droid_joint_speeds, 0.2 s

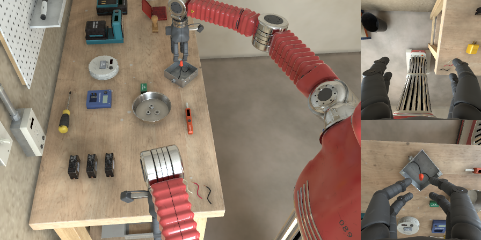R joints 48 80 -40 55 -99 90 58, 381 -770 121, 2 0 -100, -6 100 0, 36, tips 18 -26 147, 18 26 147, -18 26 147, -18 -26 147. L joints 98 10 -83 88 -84 98 -11, 470 -39 249, 0 0 -100, 0 -100 0, 126, tips 18 74 147, 18 -74 147, -18 -74 147, -18 74 147. Torso joints 505. Camera 468 302 1055, -6 -62 -78, -100 8 1

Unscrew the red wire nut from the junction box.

[0.40, -0.14, -0.39, -0.21, -0.07, 0.05, -0.14, 0.71, 0.000, 0.000, 0.000, 0.000, 0.000, 0.000, 0.000, 0.000, 0.000, 0.000, 0.000, 0.000, -0.01, -0.01, -0.01, -0.01, -0.01, 0.00, -0.01, 0.00, 0.000, 0.000, 0.000, 0.000, 0.000, 0.000, 0.000, 0.000, 0.000, 0.000, 0.000, 0.000, 0.003]
